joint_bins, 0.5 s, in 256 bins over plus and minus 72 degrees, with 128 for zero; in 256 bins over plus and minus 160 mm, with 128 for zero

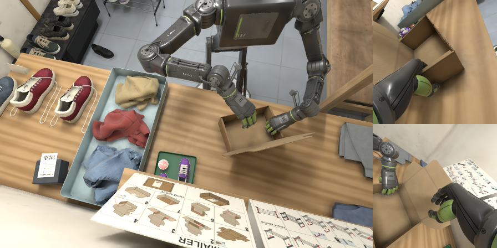R joints 86 51 -74 115 73 -52 19, 504 -90 286, 26 16 -95, 63 72 29, 22, tips 15 28 125, 21 65 125, 4 66 125, -12 65 121, -27 67 109. L joints 29 30 -32 96 67 -78 -45, 452 125 17, 0 0 -100, -22 97 0, 4, tips 15 -38 123, 20 -56 124, 4 -58 124, -12 -59 121, -28 -60 109. Torso joints 429. Base. Camera 803 -332 1078, -34 1 -94, 6 100 -1

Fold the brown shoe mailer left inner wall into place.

135 100 130 116 80 95 192 59 128 128 128 128 128 128 128 128 128 128 128 128 128 128 128 128 128 128 128 128 128 128 0 128 128 128 128 128 128 128 128 128 128 128 128 128 128 128 127 128 128 128
